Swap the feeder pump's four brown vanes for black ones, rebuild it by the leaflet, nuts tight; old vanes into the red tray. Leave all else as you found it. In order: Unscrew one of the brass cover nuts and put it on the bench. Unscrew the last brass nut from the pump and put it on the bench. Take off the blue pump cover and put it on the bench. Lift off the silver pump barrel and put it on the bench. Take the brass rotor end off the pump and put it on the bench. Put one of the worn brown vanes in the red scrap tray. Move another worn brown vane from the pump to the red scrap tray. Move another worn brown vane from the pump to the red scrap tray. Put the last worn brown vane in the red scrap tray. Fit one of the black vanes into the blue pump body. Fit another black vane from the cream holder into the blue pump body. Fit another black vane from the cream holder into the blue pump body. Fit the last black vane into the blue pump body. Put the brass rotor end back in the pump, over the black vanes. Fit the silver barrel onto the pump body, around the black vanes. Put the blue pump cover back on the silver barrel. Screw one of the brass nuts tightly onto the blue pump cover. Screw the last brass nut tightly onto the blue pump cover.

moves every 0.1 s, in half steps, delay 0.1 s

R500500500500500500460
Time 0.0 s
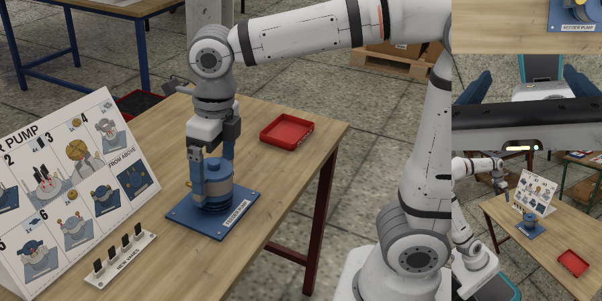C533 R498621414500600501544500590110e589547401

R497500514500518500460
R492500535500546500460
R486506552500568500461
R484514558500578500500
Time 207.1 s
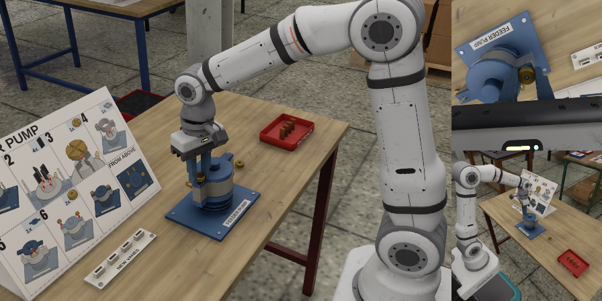C533 R489651451500600501411500454024e563552414

R502498500500616500500
R502498500500616500500
R502498500500618500500
R502498500500618500500
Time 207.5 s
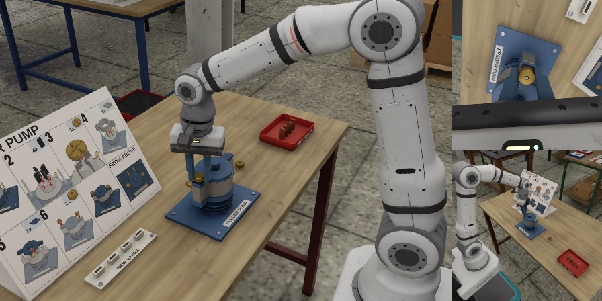C533 R489651451500600501406499534024e563552414

R502498500500618500500
R502498500500618500500
R502498500500618500500
R502498500500618500500
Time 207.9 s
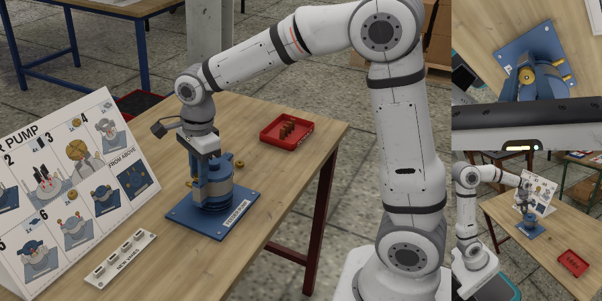C533 R489651451500600501463499593023e563552414

R502498499500618500500
R502498499500618500500
R502498499500618500500
R502498499500618500500
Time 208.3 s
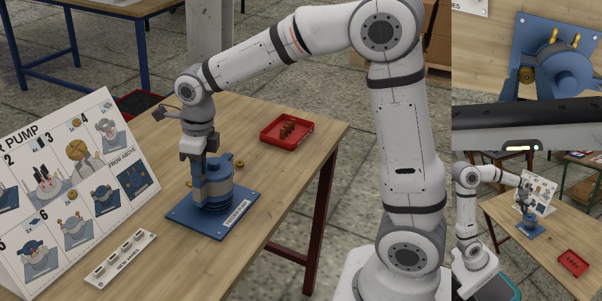C533 R489651451500600501544499590023e563552414

R502498499500618500500
R502498499500618500500
R502498499500618500500
R502498499500618500500
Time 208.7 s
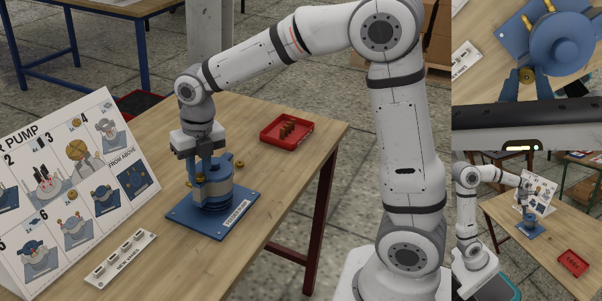C533 R489652451500600501596500527023e563552414

R502498499500618500500
R502498499500618502500
R502498499500618502500
R502498499500618500500
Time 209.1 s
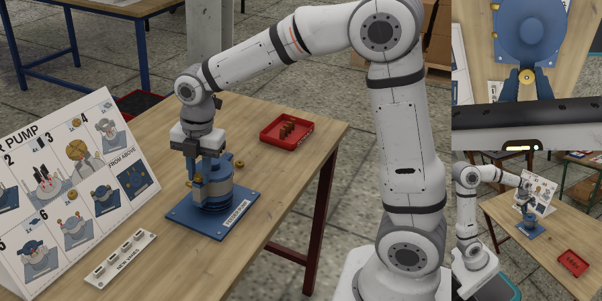C533 R489652451500600500585501447023e563552414

R502498499500618500500
R502498499500618500500
R502498499500618500500
R502498499500610500510
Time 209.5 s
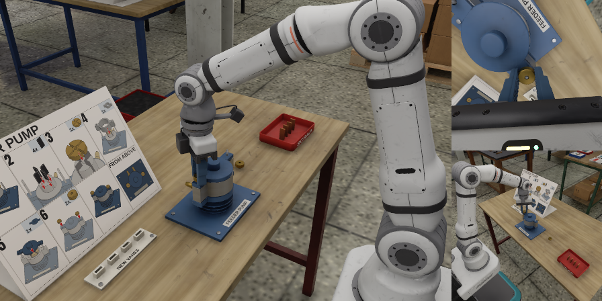C533 R489652451500600501517501401023e563552414

R502498499500572500500
hold
hold
R500498500
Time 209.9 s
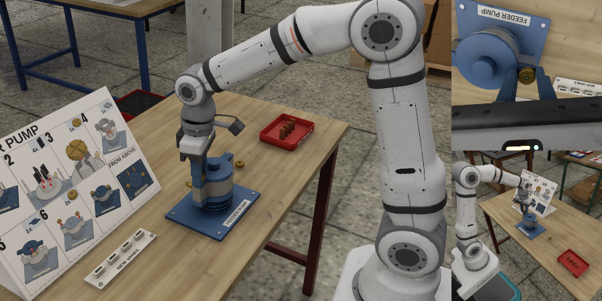C533 R489651451500600501475501403033e564552414

hold
R500500500500500500500
R500500500
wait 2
R500500500500484500500
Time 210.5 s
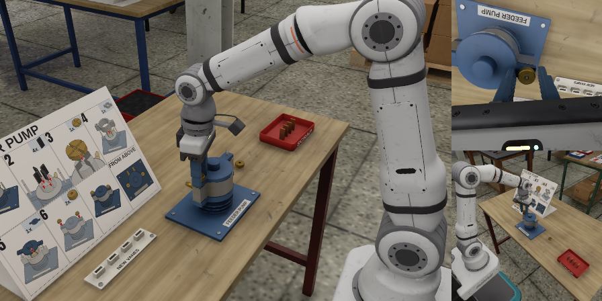C533 R489651451500600501475501403033e563552414

R500502502500462500500
R500502502500432500500
R500500500500408500500
R500500500500394500500
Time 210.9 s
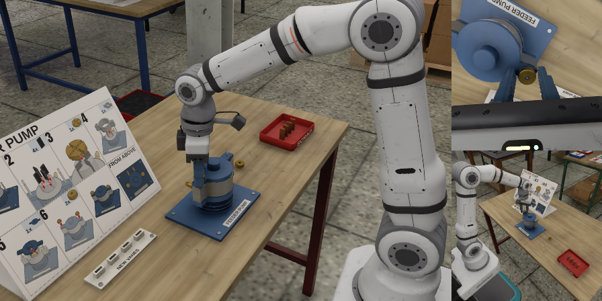C533 R489652451500600501518501402033e563552414

R500500500500392500500
R500500500500392500500
R500498500500390500500
R500500500500390500500
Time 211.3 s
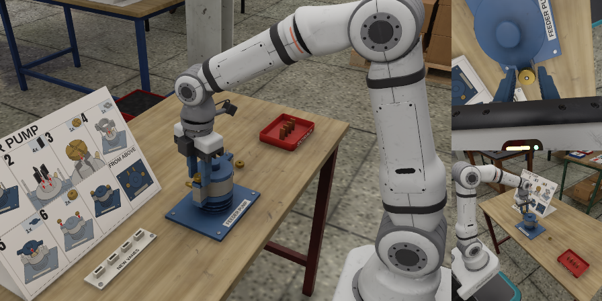C533 R489652451500600501582501443033e563552414

R500500500500392500500
R500500500500392500500
R500498500500390500500
R500500500500390500500
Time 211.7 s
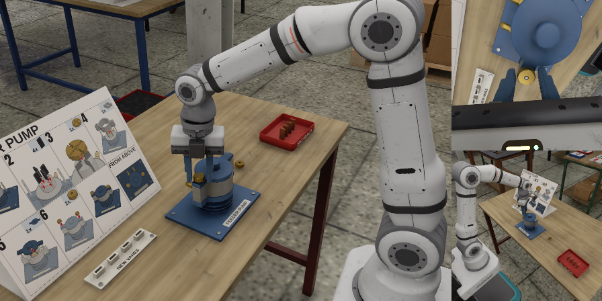C533 R489652451499600501599500516033e563552414

R500500500500392500500
R500500500500392500500
R500500500500398500500
R500500500500434500500
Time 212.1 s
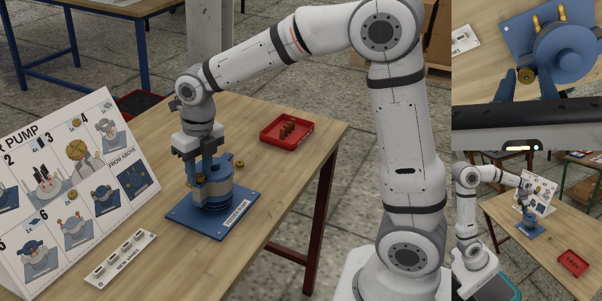C533 R489652451499600500560500580033e563552414

R500500500500474500500
hold
R502498500500500500467
hold
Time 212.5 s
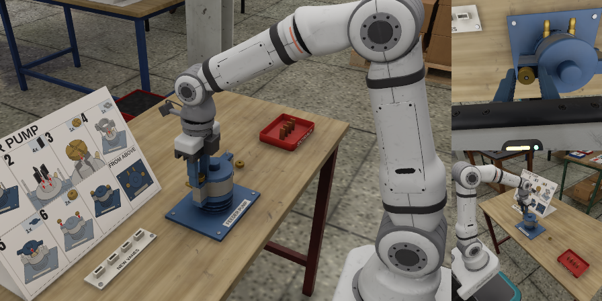C533 R489652451500600500551500586030e563552414

hold
R502500500
R502500500500508498500
R502500500500546498500
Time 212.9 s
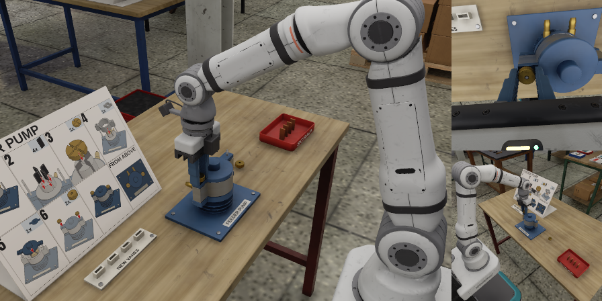C533 R489652451500600500552500585025e563552414

R502500500500586500500
R502500500500610500500
R502500500500614500500
R502500500500616500500
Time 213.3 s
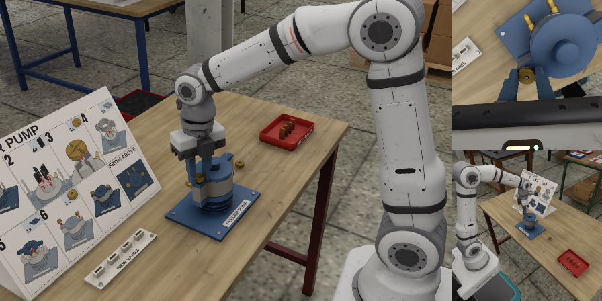C533 R489652451499600500595500533025e563552414

R502500500500616498500
R502500500500616498500
R502500500500616500500
R502500500500616500500
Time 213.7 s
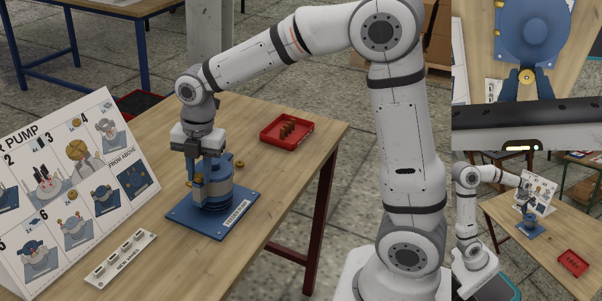C533 R489652451499600501588501453025e563552414

R502500500500614500500
R502500500500614500500
R502500500500614500500
R502500500500616500500
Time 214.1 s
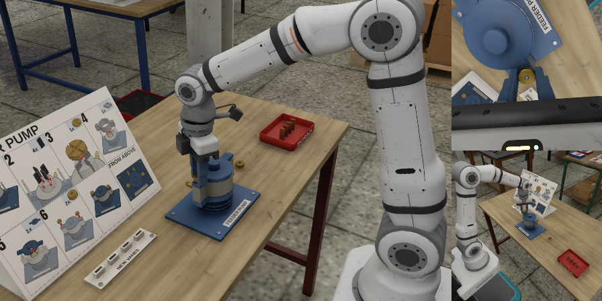C533 R489652451499600501526501404025e563552414

R502500500498608500500
R502500500498570500500
R502498500500528500500
hold
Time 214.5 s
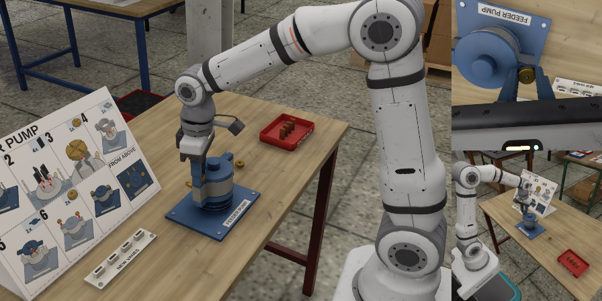C533 R489652451500600501475501403025e563552414

hold
R502498500500500500511
hold
hold
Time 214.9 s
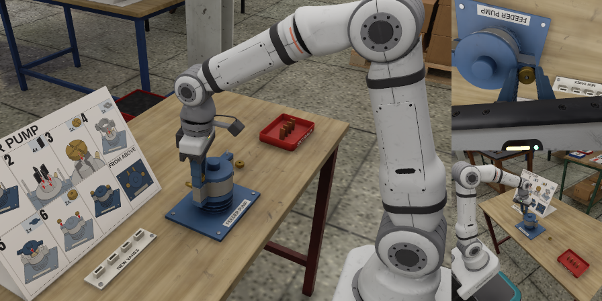C533 R489652451500600501474501403034e563552414

R500500500
R498496500500498500500
R500472500500490500500
R501446504500478500500
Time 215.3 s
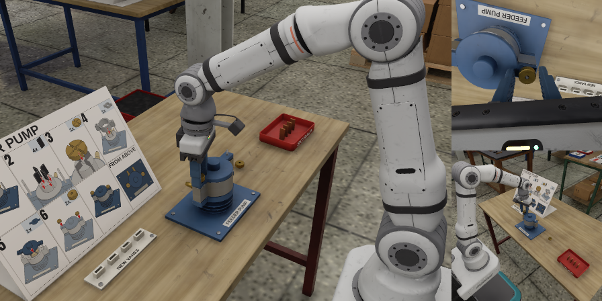C533 R489650451500600501477501403036e564551413

R512432526500452500500
R522436553500428500503
R534468580500414500500
R541500596500412500500
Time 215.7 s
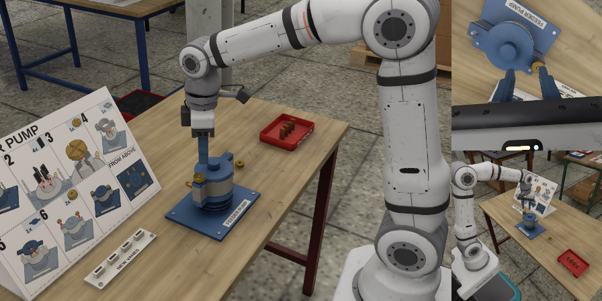C533 R493638461499600501521501402039e568550414

R543520603500412498500
R543526603500412498500
R544526601500410500500
R545528603502410500500
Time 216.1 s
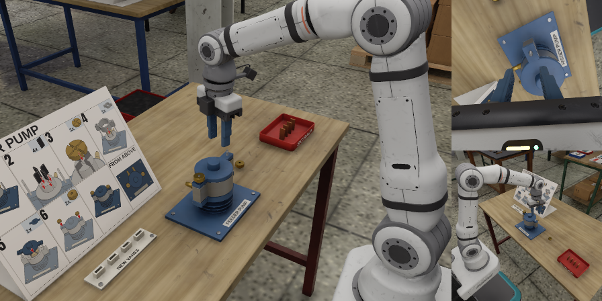C533 R502643482500600500575500434039e566552422

R546530601502410500500
R542534598502410500500
R538550589502412500500
R533568576502412500500
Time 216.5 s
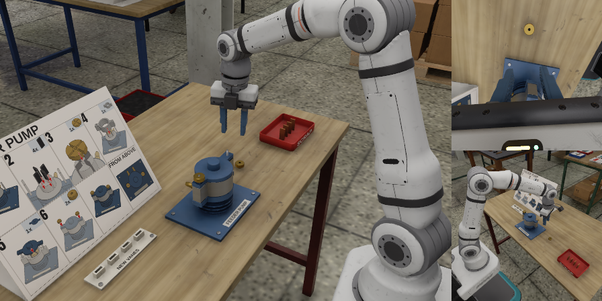C533 R511650502499600500600501491039e564556434

R522590546502410499500
R509602523502412499500
R503594505502426499500
R500572500500442500500
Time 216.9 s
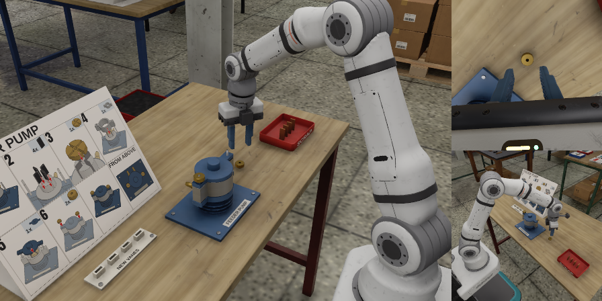C533 R514669509500600500588500548039e559562444

R500540498500466500500
hold
hold
R500500498
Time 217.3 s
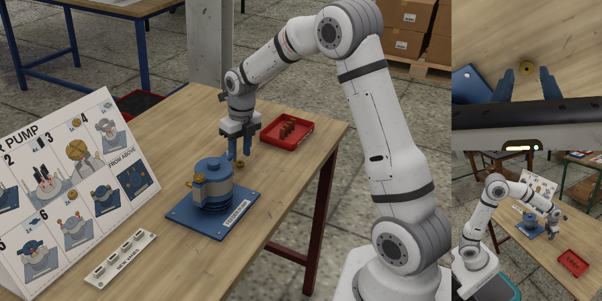C533 R514674508500600500579500561039e558564445

R500504500
R500516498
R502530499
R502534499
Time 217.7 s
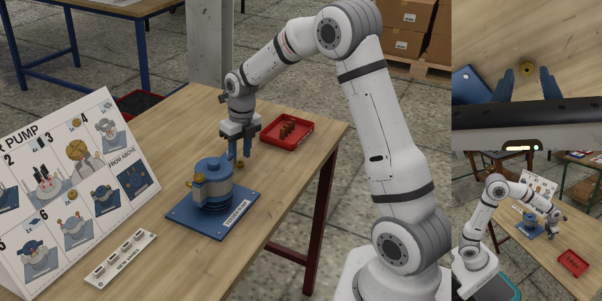C533 R514678508500600500579500561039e557565447

R500526500
R500516500
R500508500
hold
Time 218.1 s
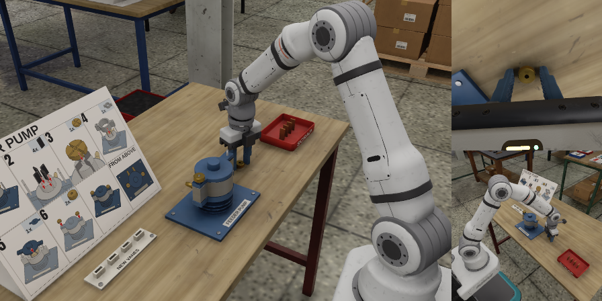C533 R514682508500600500579500561039e556566448

hold
R500500500502500500461
hold
hold
hold
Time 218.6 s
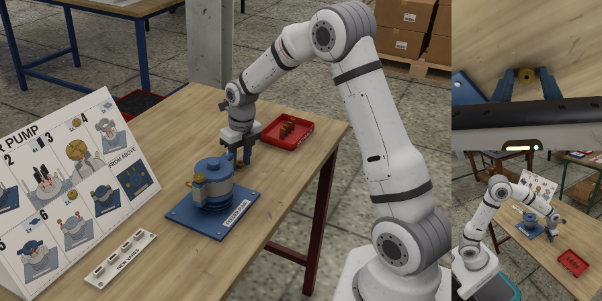C533 R514682508500600501579499561039e556566448

hold
hold
hold
hold
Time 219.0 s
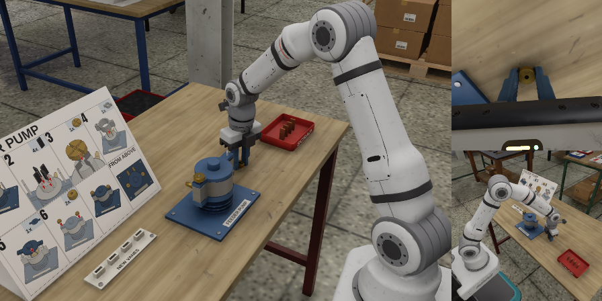C533 R514682508500600501579499561024e556566448

hold
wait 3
R500466500500478500500
R500432498500454500500
R497406493500432500500
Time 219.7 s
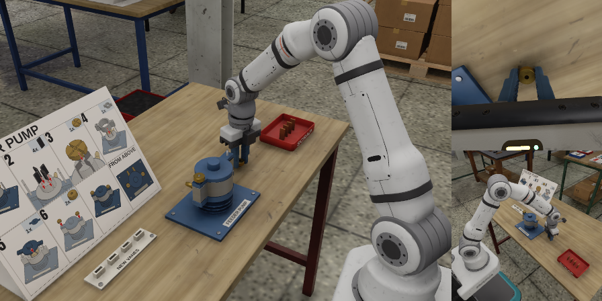C533 R514676508500600501569499572024e558564445

R494402484500418500500
R487404466500412500500
R484408447500410500500
R479418431500410500500
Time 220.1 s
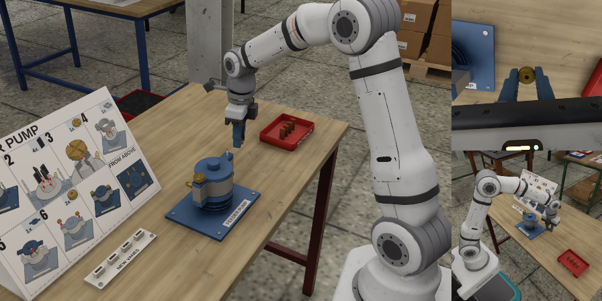C533 R512656501499600501516499599024e563557435

R477426425499410498500
R476432420499412498500
R476438420500414500500
R478460429500424502500
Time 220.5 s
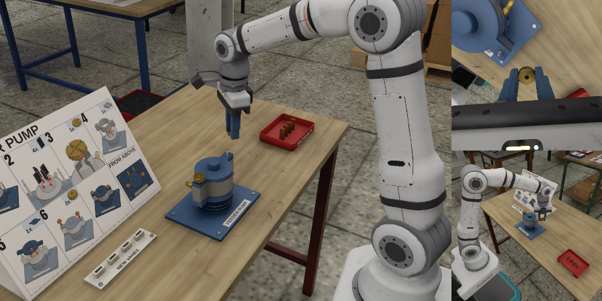C533 R507642485500600501455499589024e568552422

R483482442498438500500
R489498469498464500500
R496500489
R500500498500498500500
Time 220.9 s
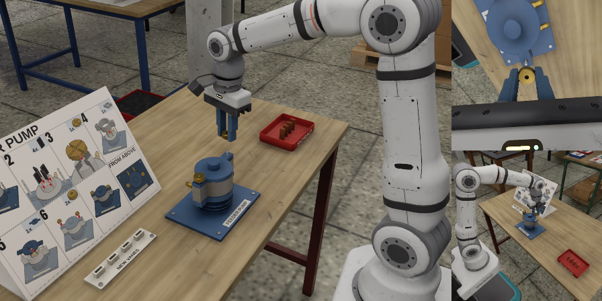C533 R505640478500600501431499572024e570551419

R502500500500500500500
hold
hold
hold
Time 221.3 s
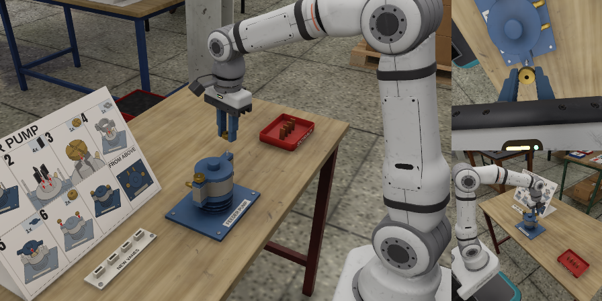C533 R505640478500600501431499572024e570551418

hold
R500520500
R500538500
R500542500
R500530500
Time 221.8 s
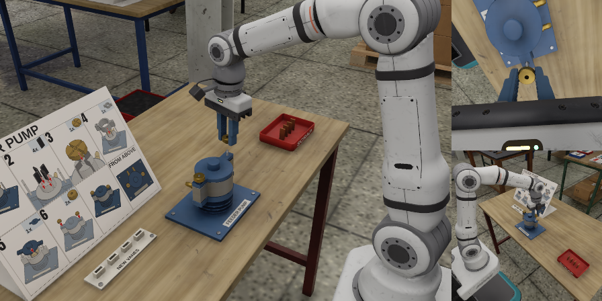C533 R505645478500600500431500572024e568551420

R500518498
R500514500
R500512500
R500514500
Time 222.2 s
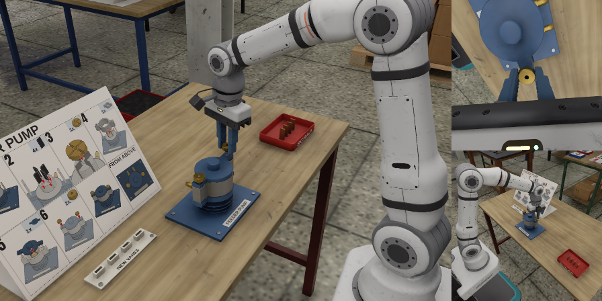C533 R505649478500600501431499572024e567552421

R500512500
R500512500
hold
R500506500
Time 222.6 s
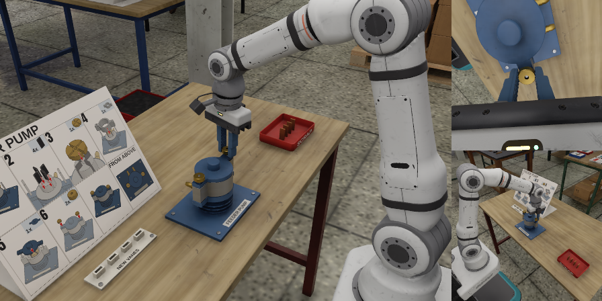C533 R505651478500600501431499572024e567552421

hold
hold
R500506500500544500500
R500506500500590500500
R500506500500612500500
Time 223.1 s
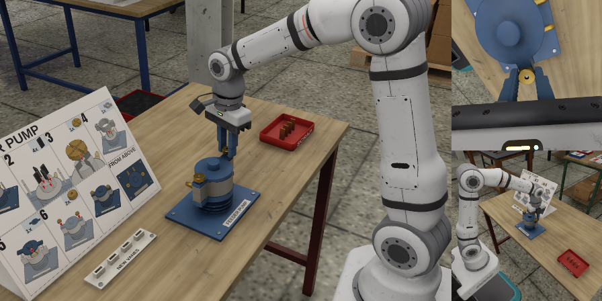C533 R505651478499600501446499584024e567552421

R500506500498614500500
R500506500498616500500
R500506500498616500500
R500506500500614500500
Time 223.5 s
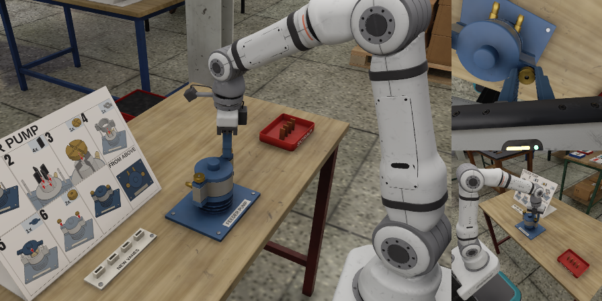C533 R505651478499600501523500597023e567552421

R500506500500614500500
R500506500498614500500
R500506500498616500500
R500506500500616500500
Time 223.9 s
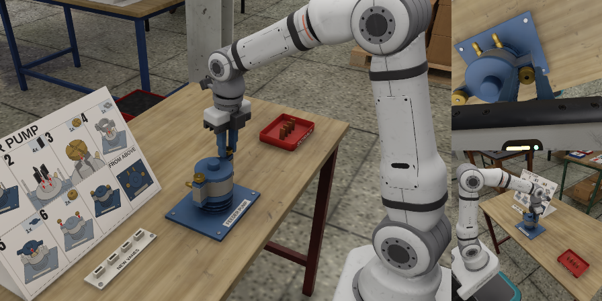C533 R505651478500600501586500551023e567552421

R500504500500614500500
R500504500498614500500
R500504500500616500500
R500504500500616500500
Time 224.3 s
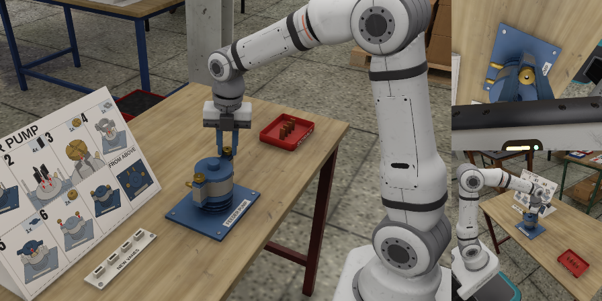C533 R505651478500600501596500473023e567552421

R500504500500614500500
R500504500500614500500
R500504500500614500500
R500504500500616500500
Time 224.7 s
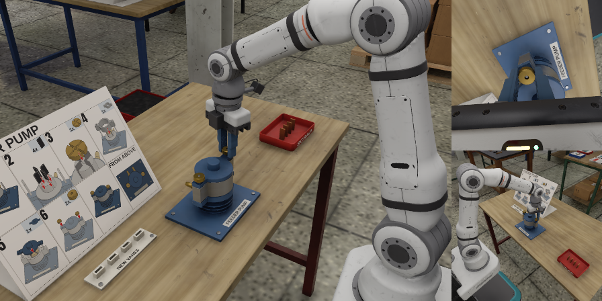C533 R505651478500600501547501412023e567552421

R500504500500616500500
R500504500500616502500
R500504500500608500510
R500504500500570500500
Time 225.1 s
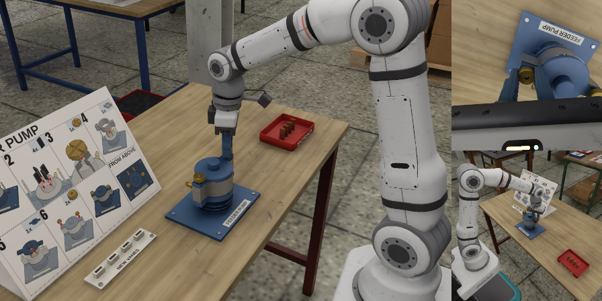C533 R505651478500600501469501405023e567552421

hold
hold
hold
hold
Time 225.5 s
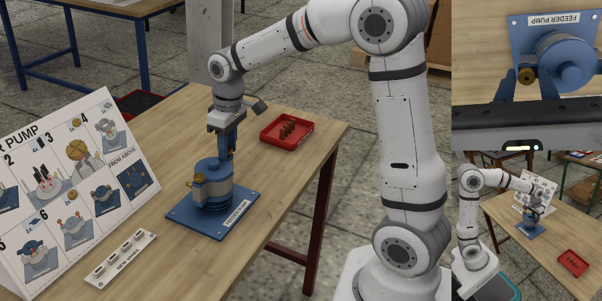C533 R505651478500600501450501413033e567552421

R500500500500454500500
R500500500500408500500
R500500500500384500500
R500500500500384500500
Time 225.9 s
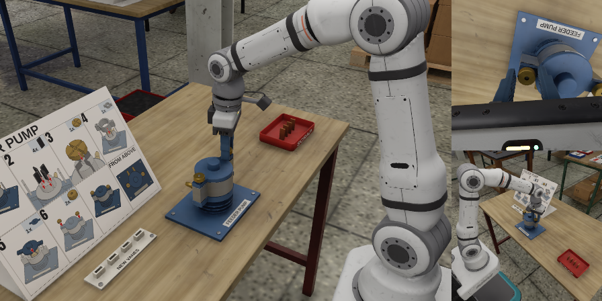C533 R505652478500600501499501400033e567552421

R500500500500382500500
R500500500500382500500
R500500500500382500500
R500500498500382500500
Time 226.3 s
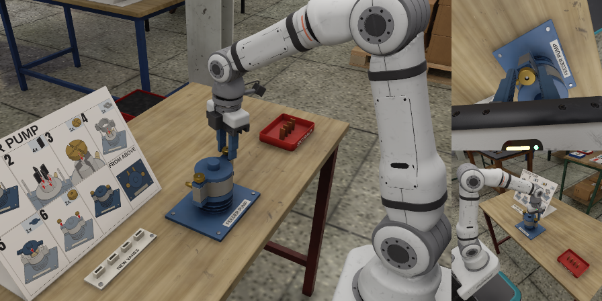C533 R505652478500600501574501432033e567552421

R500500498500382500500
R500500500500382500500
R500500500500382500500
R500498500500382500500
